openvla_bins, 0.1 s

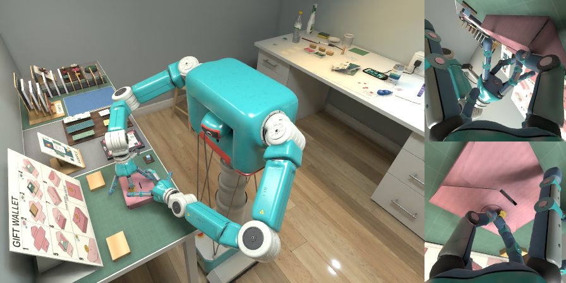R -323 178 1067, 9 85 51, 43 43 -79, 0, tips 0 -5 123, 84 0 118, 0 5 122, -83 0 119. L -243 159 1034, -71 -26 66, 6 91 42, 80, tips 0 46 123, 94 0 111, 0 -47 123, -96 0 109. Base. Camera 881, 0 -75 -66

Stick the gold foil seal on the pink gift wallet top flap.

128 129 129 141 124 133 0 128 128 128 128 128 128 128 128 128 128 128 128 128 128 128 128 128 128 176 128 128 128 128 128 128 128 128 128 128 128 128 128 128 128
